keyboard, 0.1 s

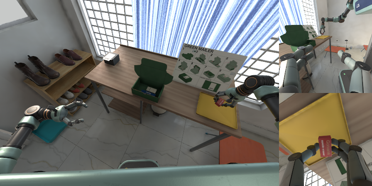R 532 571 369, -5 98 19, -63 -17 76, 27, tips 0 -23 145, 12 21 146, -12 22 146. L -308 504 258, 100 4 5, 5 14 -99, 66, tips 0 42 146, 12 -41 146, -12 -41 147. Base. Head -2 52. Camera 1435, 0 79 61, 100 0 0

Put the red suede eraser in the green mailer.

R> a27 r6 w6 i2 q2 j1 x15
